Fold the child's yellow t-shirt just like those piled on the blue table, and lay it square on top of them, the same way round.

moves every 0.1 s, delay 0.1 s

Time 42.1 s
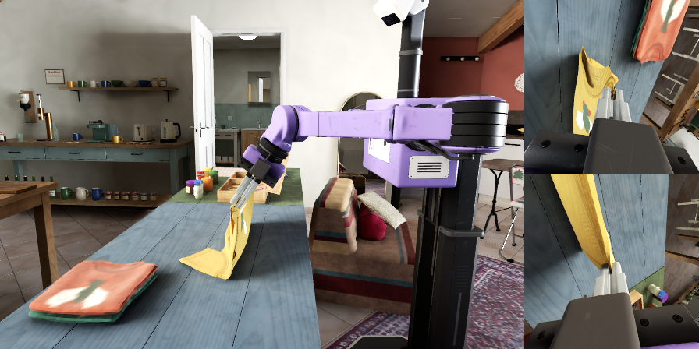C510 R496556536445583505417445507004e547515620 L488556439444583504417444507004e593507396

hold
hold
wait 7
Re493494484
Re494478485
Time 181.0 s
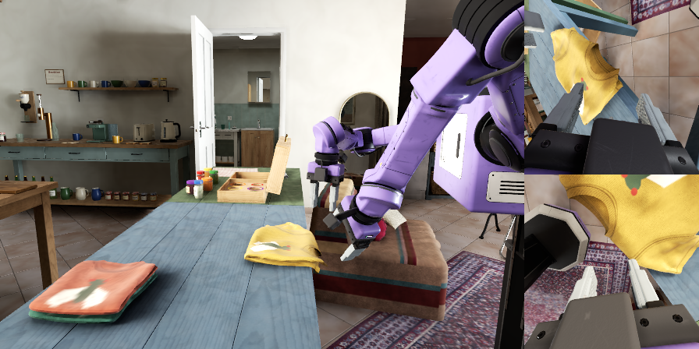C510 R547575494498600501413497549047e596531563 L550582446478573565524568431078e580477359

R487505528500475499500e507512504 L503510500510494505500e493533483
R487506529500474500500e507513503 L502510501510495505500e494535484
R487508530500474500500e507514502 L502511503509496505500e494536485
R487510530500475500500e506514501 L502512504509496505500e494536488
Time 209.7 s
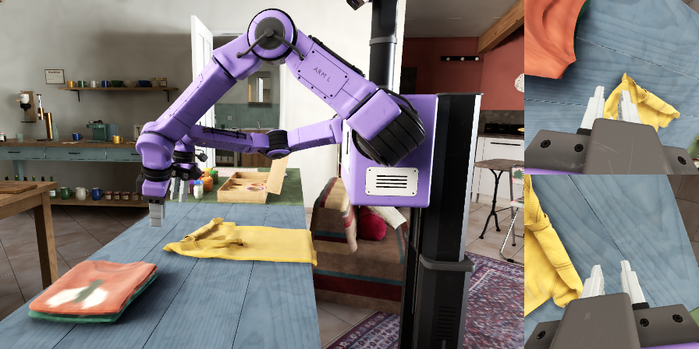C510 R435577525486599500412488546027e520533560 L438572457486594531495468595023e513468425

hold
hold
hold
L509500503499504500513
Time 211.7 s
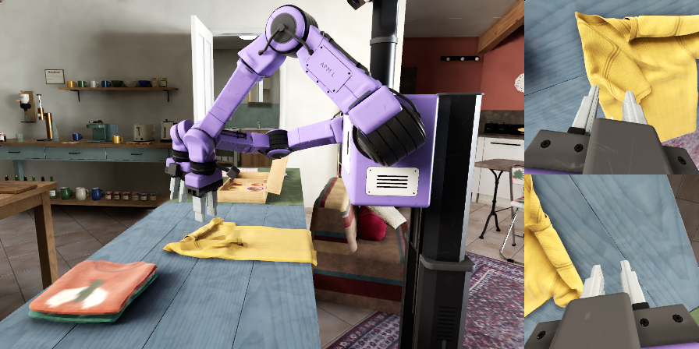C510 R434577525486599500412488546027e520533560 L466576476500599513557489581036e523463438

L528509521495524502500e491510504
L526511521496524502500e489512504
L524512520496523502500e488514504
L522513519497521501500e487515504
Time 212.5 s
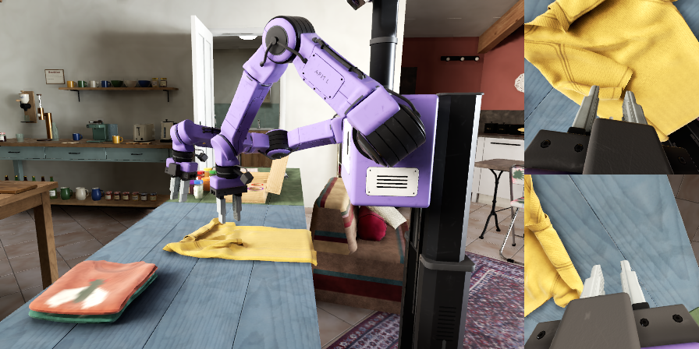C510 R434577525486599500412488546027e520533560 L480583488501600503588498547036e521467442

L514511513497515501500e485517502
L511508509498511501500e487515500
Le490511499
hold
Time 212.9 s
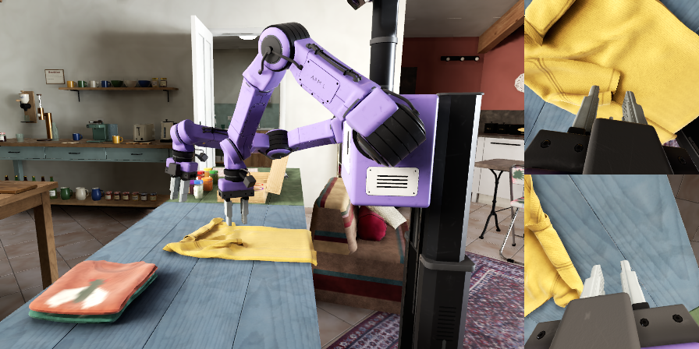C510 R434577525486599500412488546027e520533560 L485586492500600500595500532036e518470443

hold
hold
L501501500
hold
L501505500
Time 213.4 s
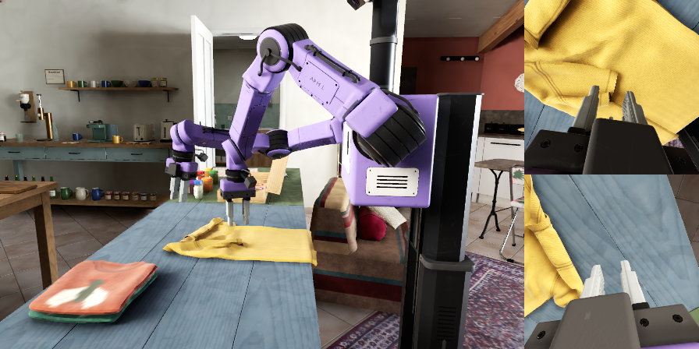C510 R434577525486599500412488546027e520533560 L485586493500600500596500529036e518470443

L501509501
L501514501e487516501
L500517501501501500500e483520499
L500520501e482522499
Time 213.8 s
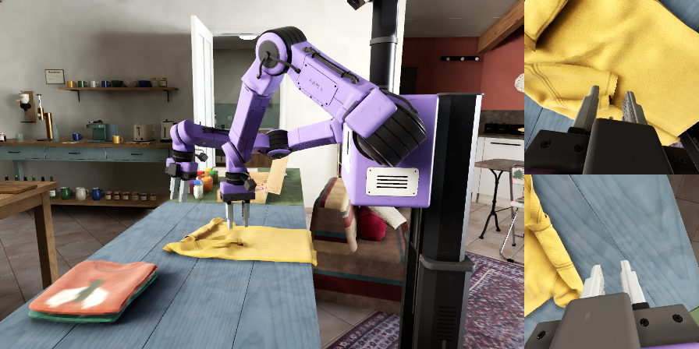C510 R434577525486599500412488546027e520533560 L485589493500600500596500529036e517472443

L500522501501502500500e484523502
L500523501e486523504
L500522502e486523502
L500519502500501501500e485523500
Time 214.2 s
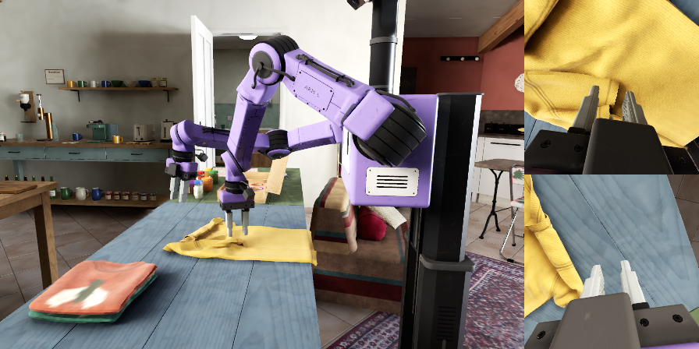C510 R434577524486599500412488546027e520533560 L485595493500600500596500528036e514476444

L501516501e486521498
L501511500
L501506500
hold
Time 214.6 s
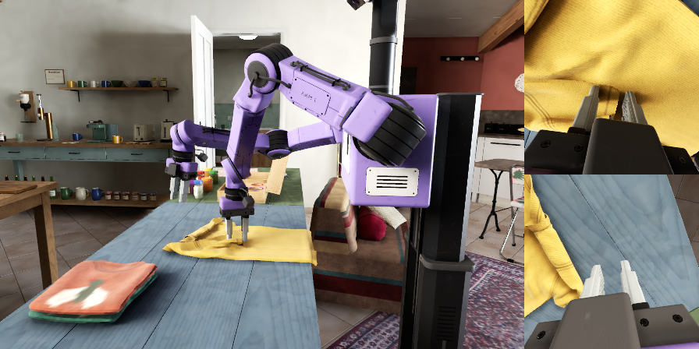C510 R434577525486599500412488546027e520533560 L484600494500600500596500527036e511481444

hold
hold
L500501499500501500495
L498501499
L496500499500500500495
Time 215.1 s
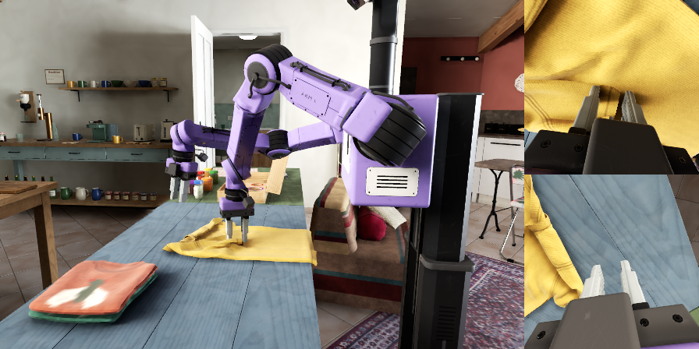C510 R434577525486599500412488546027e520533560 L484600494500600500596500527031e511481444

L495500498500500500500
L495500498500500500495
L496501498
L498501499500500500495
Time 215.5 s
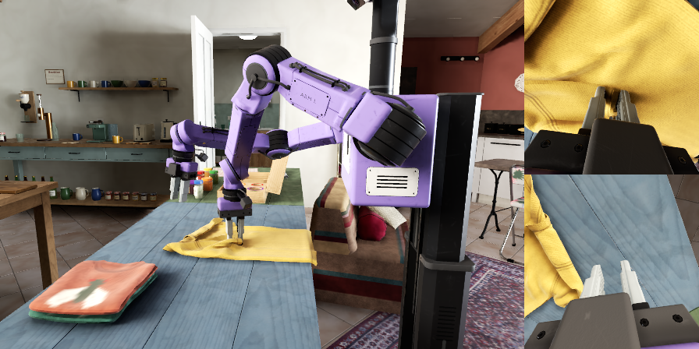C510 R434577525486599500412488546027e520533560 L483600493500600500596500527021e510482443

hold
L501500500500500500495
L501500500
L501500500500500500497
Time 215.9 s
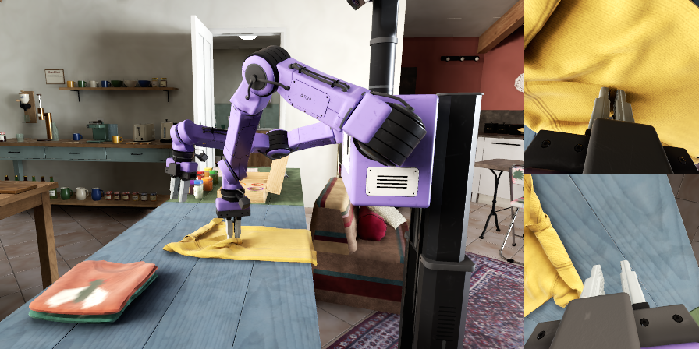C510 R434577525486599500412488546027e520533560 L482600493500600500596500527011e510482443

hold
L501501500500500500497
hold
hold
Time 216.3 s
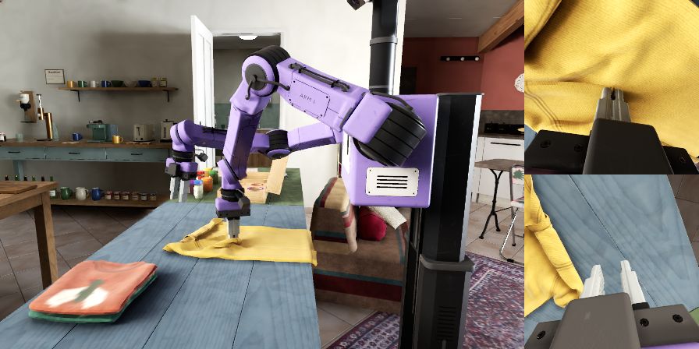C510 R434577525486599500412488546027e520533560 L482600493500600500596500526004e510482443

hold
L501495499500498500500
L499489498500495500505
L497481495500491500500
L495476492500488500500
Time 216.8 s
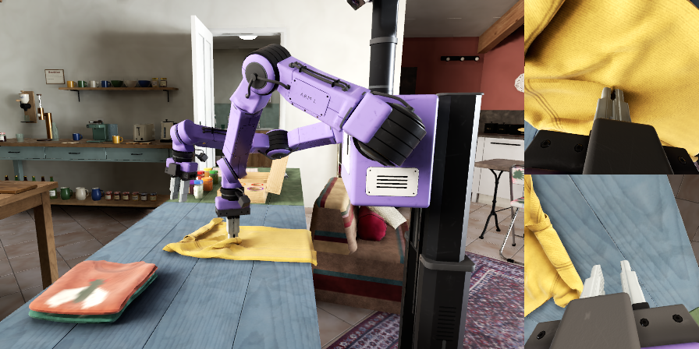C510 R434577525486599500412488546027e520533560 L481599493500600500596500529004e510481442

L494473489500486500500
L493474487500485500500
L494481490500488500500
hold
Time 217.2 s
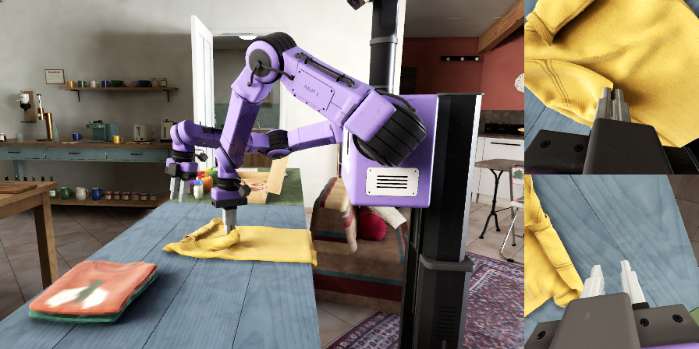C510 R434577525486599500412488546027e520533560 L479591489500600500591500542004e512476439

hold
hold
hold
hold
hold
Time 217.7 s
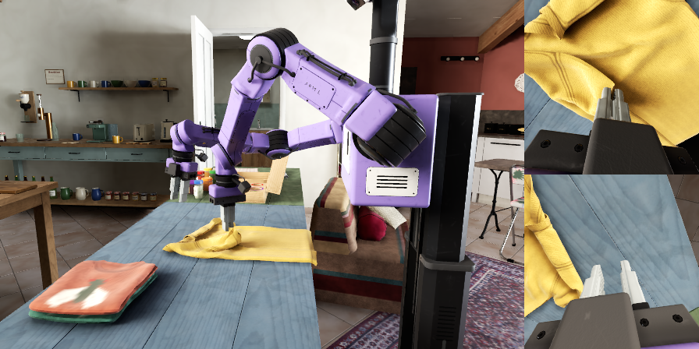C510 R434577525486599500412488546027e520533560 L478589488500600500589500546004e513474438

hold
L498496497500497500500
L495492495500494500500
L491488492500491500500
L489487491500489500500
L487486489500487500500
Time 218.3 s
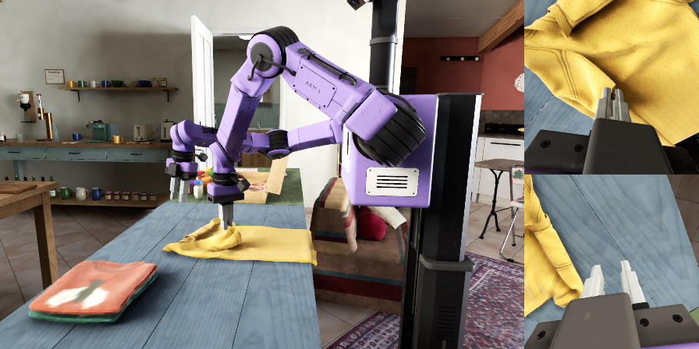C510 R434577525486599500412488546027e520533560 L477587487500600500586500550004e513473437

L486485488500486500500
L486485487500485500500
L486485486500484500500
L486485484500484500500
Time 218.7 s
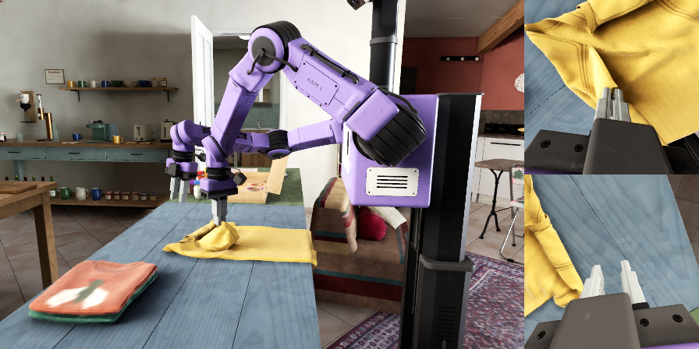C510 R434577525486599500412488546027e520533560 L472583484500600500579500562004e514471434

L485486483500483500500
L485487482500482500500
L486489481500480500500
L486490480499479500500
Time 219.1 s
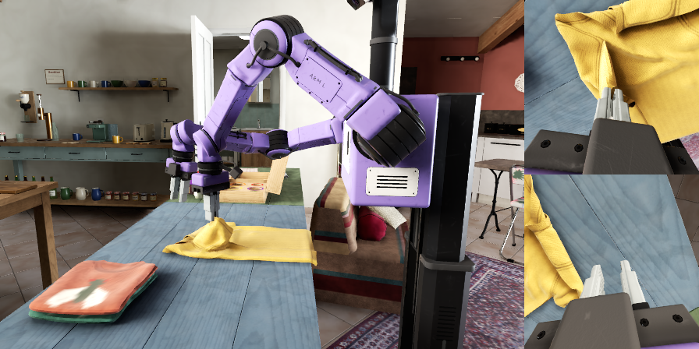C510 R434577525486599500412488546027e520533560 L468578479500600501567499575004e514469431

L486491479499478500500
L486491478499478500500
L487493477500477501500
L488494476500477501500
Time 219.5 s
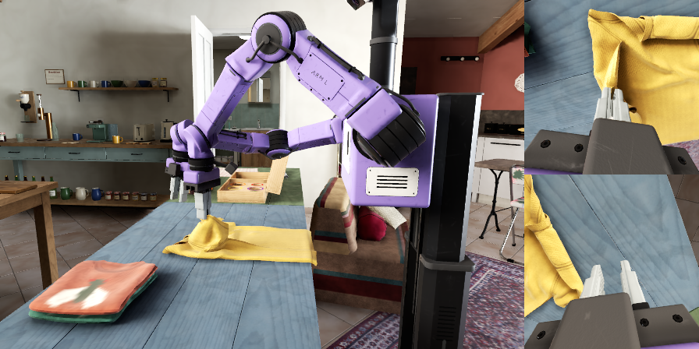C510 R434577525486599500412488546027e520533560 L463575473500600500548500588004e515467429

L490496476500478501500
L492498476500479500500
L494500476500479500500
L495503477500480500500e492506493
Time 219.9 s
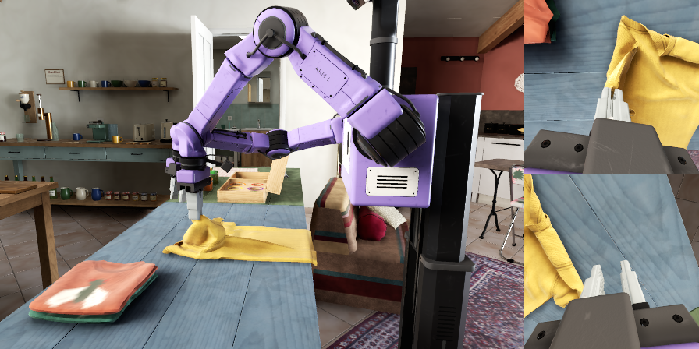C510 R434577525486599500412488546027e520533560 L459574465500600500526500596004e516465428

L496505477500481500500
L497507478500482500500
L498508479500483500500
L499509480500484500500
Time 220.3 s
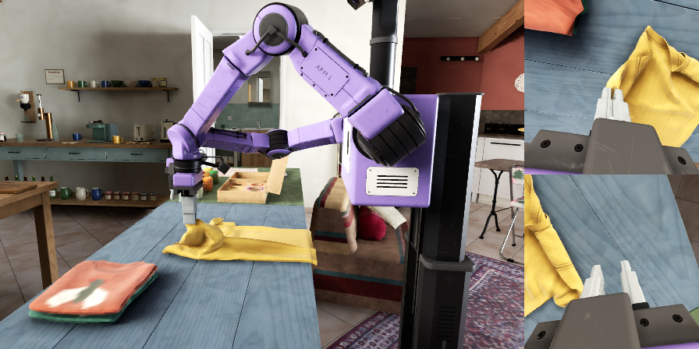C510 R434577525486599500412488546027e520533560 L457575458500600501506499600004e516465425

L499510481499485500500
L500510482500486500500
L500510484500488500500
L501507489500491500500
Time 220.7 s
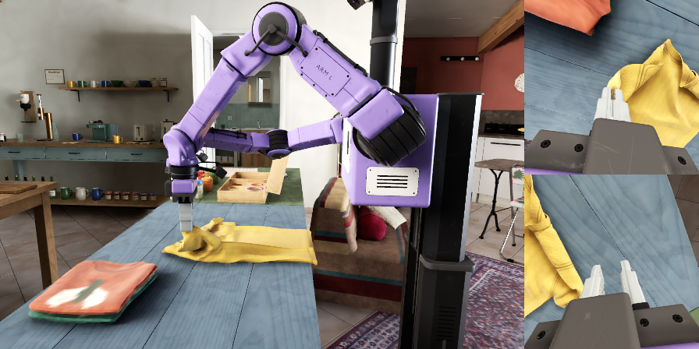C510 R434577525486599500412488546027e520533560 L457577452500600500490500599004e515465424

hold
L502502497
hold
hold
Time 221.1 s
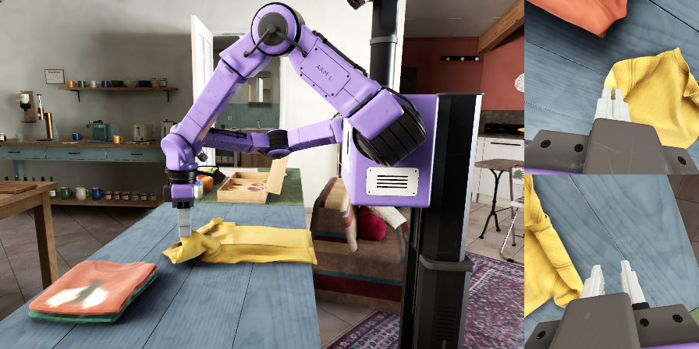C510 R434577524486599500412488546027e520533560 L456579450500600500482500598004e515466424

hold
hold
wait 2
R503500500500501500540
R506500498500504500540
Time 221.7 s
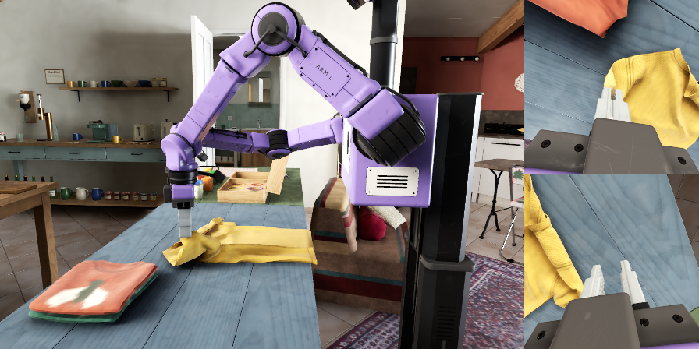C510 R434577525486599500412488546032e520533560 L456579449500600500482500598004e515466424

R510500495499508499532
R513500493499512499500
R515501491499514499500
R516501490499516499500
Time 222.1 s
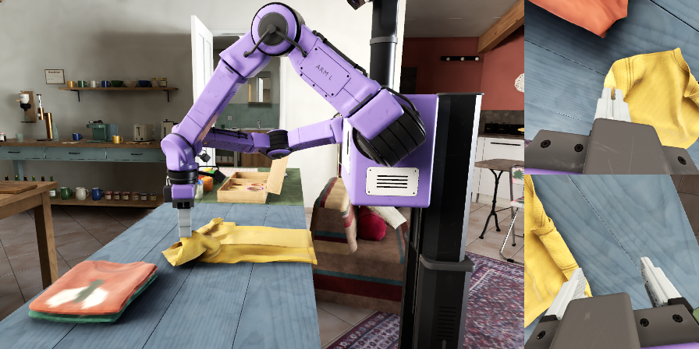C510 R436577523487599500416489553080e520533561 L456579449500600500482500598004e515466424

R517501490498516498500e499503496
R517501490498517498500e499503496
R518502490498518498500e499503496
R518502490498519498500e499502496
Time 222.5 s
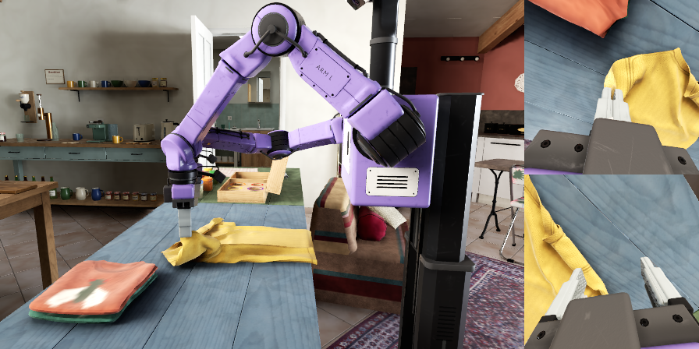C510 R441578520489599501427491567080e521534562 L456579449500600500482500598004e515466424

R518502490498519498500e499502496
R518502489498520498500
R518502489498520498500
R517503490498521498500
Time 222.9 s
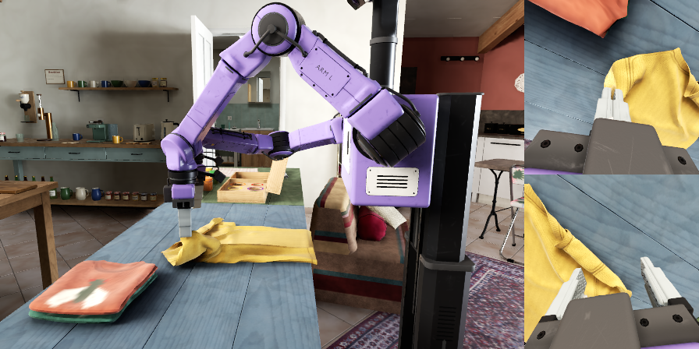C510 R446578517491600501442494581080e522535563 L456579449500600500482500598004e515466424

R517503491498521498500
R517503491498521498500e499501497
R517504491498521498500e499503496
R517504491498521498500
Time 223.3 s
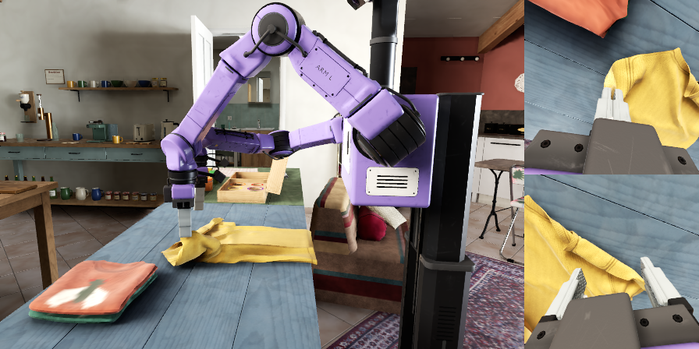C510 R450579514493600501461496592080e522534565 L456579449500600500482500598004e515466424

R517504492498522498500
R516504493498522498500
R516505493498522497500
R516506494499521498500e499502497
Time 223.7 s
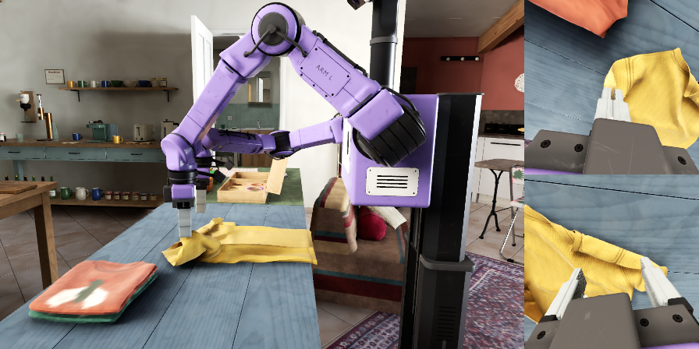C510 R455580511495600501483498599080e523534566 L456579449500600500482500598004e515466424

R516508494499521498500e499503497
R516509494499521498500e500505497
R515511494499521498500
R514512495499520498500
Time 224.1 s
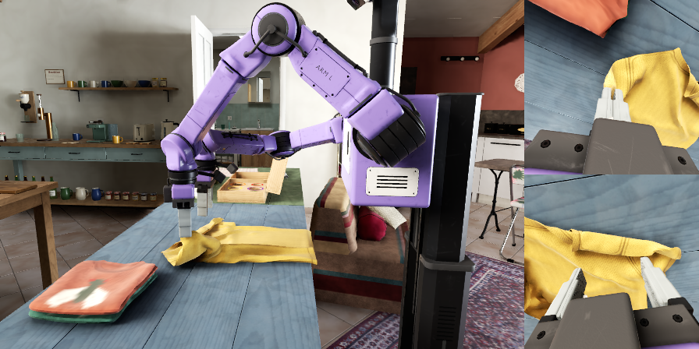C510 R459583509497600501506500600080e523534567 L456579449500600500482500598004e515466424

R512514496499519499500
R510516497499519499500
R508517498500517499500e500508495
R506521499500513499500e500511493
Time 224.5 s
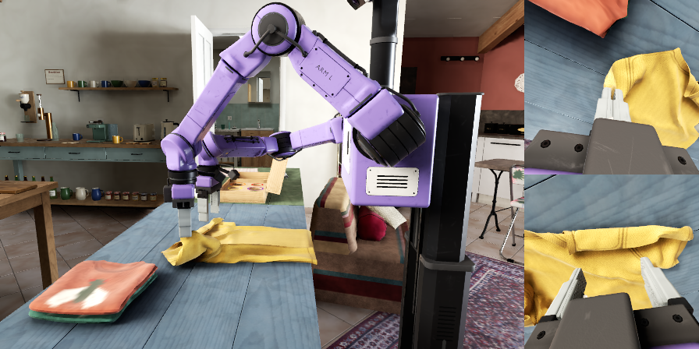C510 R462587508499600500526500597080e524535568 L456579449500600500482500598004e515466424

R504524499500508499500e500514491
R502528500e501515491
R502530500e501516490
R501524501
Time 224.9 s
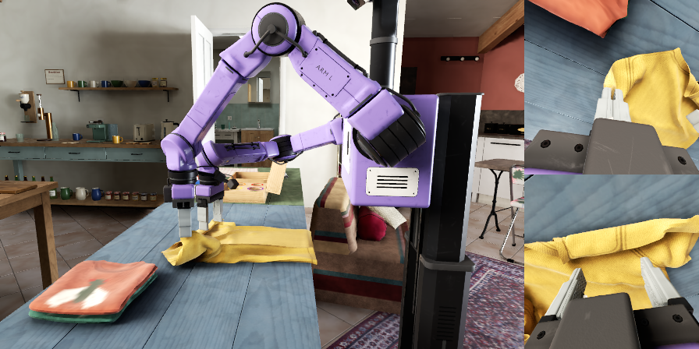C510 R463594508500600500535500594080e525538567 L456579449500600500482500598004e515466424

hold
hold
hold
hold
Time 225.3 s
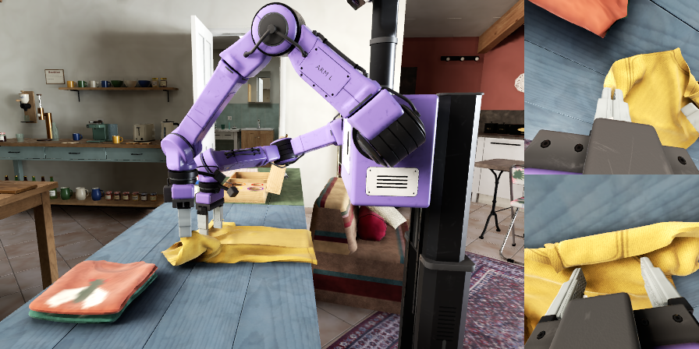C510 R463599508500600500535500594080e526541567 L456579449500600500482500598004e515466424

hold
R498500501
R495500502
R491500503
R489501503500499500500
R488501504
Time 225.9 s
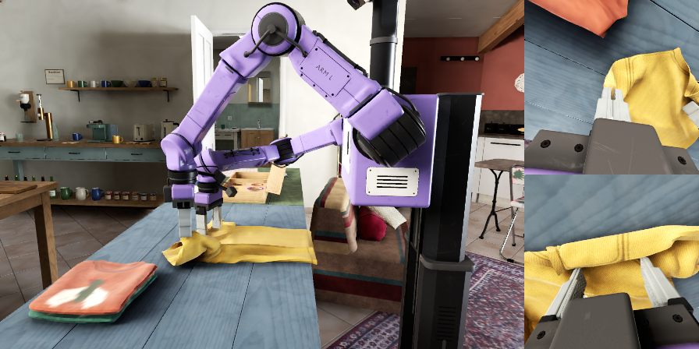C510 R462599508500600500535500594080e525541566 L456579449500600500482500598004e515466424

R487501505500498501500
R486500505500498501500
R484500505e493501483
R483500505500498500500
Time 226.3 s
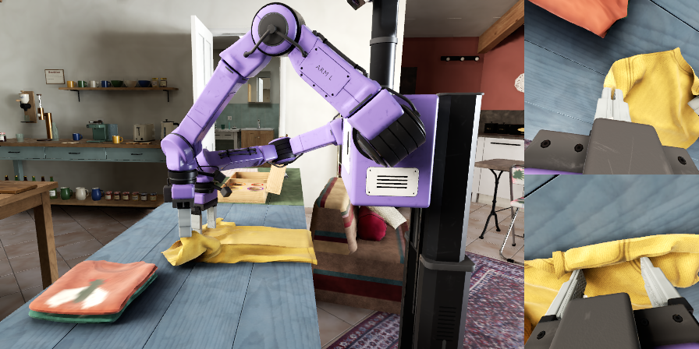C510 R457599509500600500534500594080e524540564 L456579449500600500482500598004e515466424

R483501506
R484502505500498500500
R484501506
R484501505500498501500
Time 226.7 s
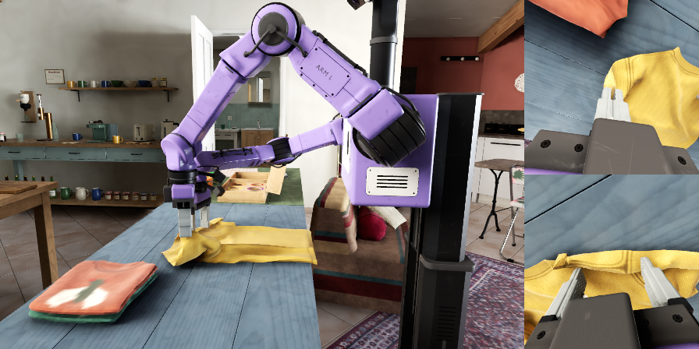C510 R452599511501600500532500595080e522540560 L456579449500600500482500598004e515466424

R485501505
R487501505500498501500
R488501505
R490501504
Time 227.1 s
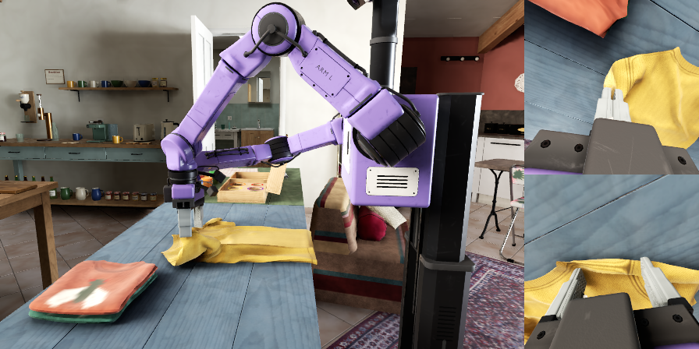C510 R447600512500600500530500595080e520538556 L456579449500600500482500598004e515466424

R491500503500499500500
R495500503
hold
R501500501
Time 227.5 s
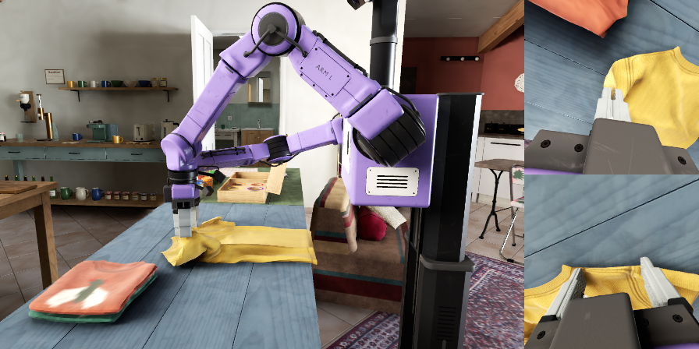C510 R443600513500600500529500596080e519537553 L456579449500600500482500598004e515466424

hold
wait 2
R502500500
Re495488493
Re492477494
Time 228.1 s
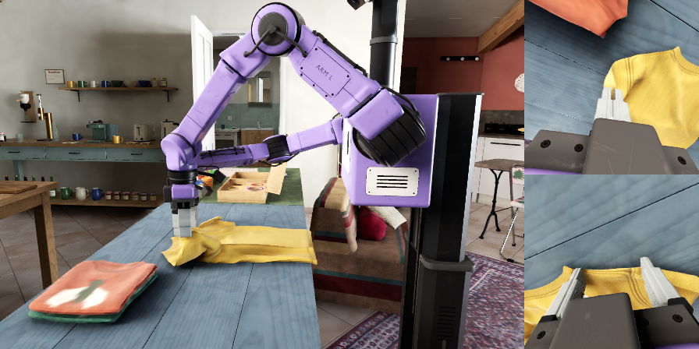C510 R442600513500600500529500596080e519537553 L456579449500600500482500598004e515466424

Re491469495
R502499501e491467492
Re492468489
Re492469485
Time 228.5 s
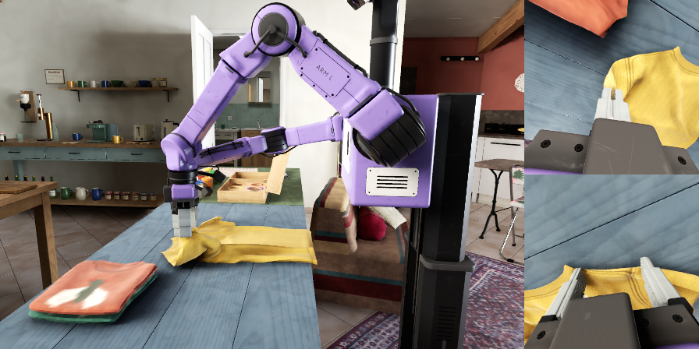C510 R442600513500600500529499596080e517529554 L456579449500600500482500598004e515466424

R502500501e493471482
Re494472479
Re494474477
R503499501e495477474 Le493507500
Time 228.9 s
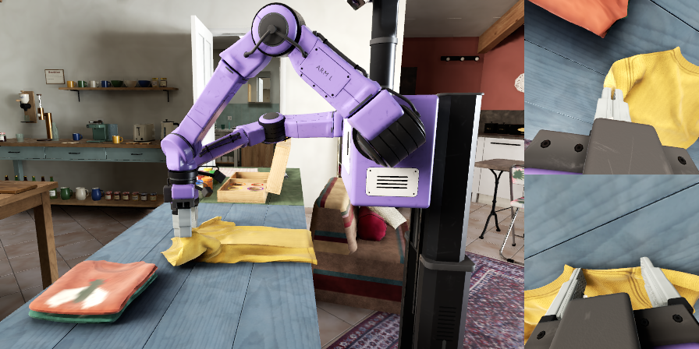C510 R442600513500600500529500596080e515518552 L456579449500600500482500598004e515466424

R503500501e495479470
Re496479467
R502499502e497485468
Re498490469
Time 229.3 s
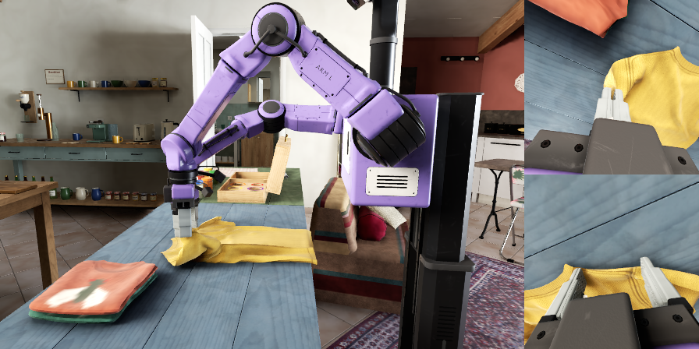C510 R443600513500600500529500596080e514509545 L456579449500600500482500598004e515466424

Re499493468
Re499497467
Re499501470
hold
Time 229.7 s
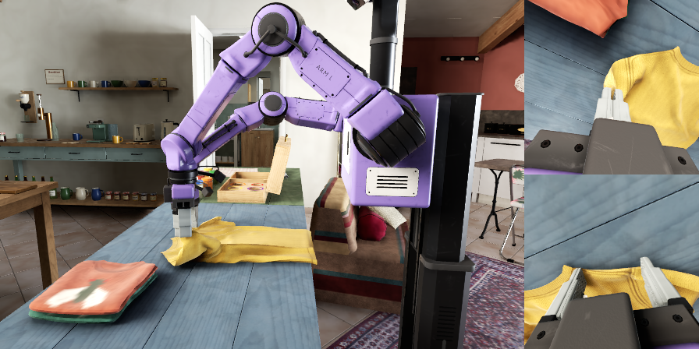C510 R443600514500600500529500596080e514502537 L456579450500600500482500598004e515466424

hold
hold
hold
hold
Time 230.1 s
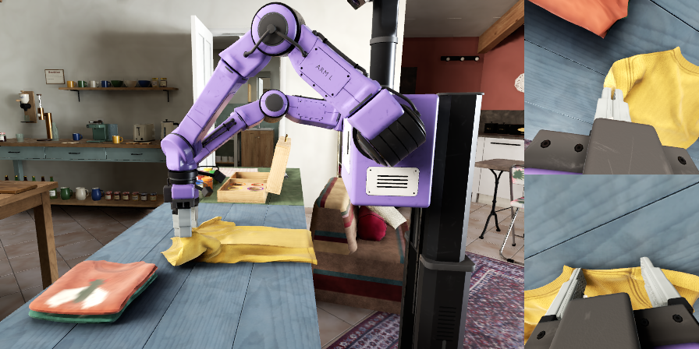C510 R442600513500600500529500596080e514500532 L456579449500600500482500598004e515466424

hold
R503499500500500500462 L502499501
R503492501 L502495504500502500500
R503484502 L503489508500504500500
R503478503499501500500 L503484512500506500500
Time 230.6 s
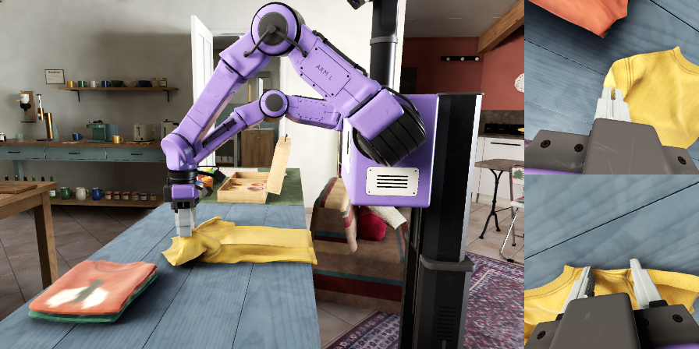C510 R442600513500600500529500596042e515500532 L457579450500600500482500598004e515465424

R504475504499502500500 L504482514500506500500
R504476506500503500500 L505481516500507500500
R506478510500504500500 L504482517500508500500
R509480514500505500500 L504485519500509500500
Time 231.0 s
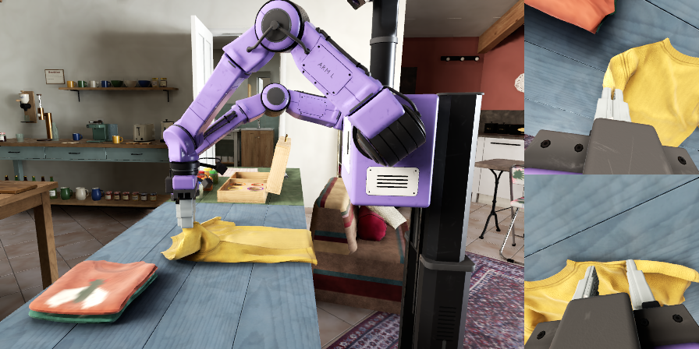C510 R443593514500600500530500595042e516495533 L457574453500600500488500599004e517463424

R512481519500505500500 L504488520500509500500
R516482524500506500500 L505493522499510500500
R519482529500506500500 L505497523499511500500
R522484532500506500500 L505500525498513500500
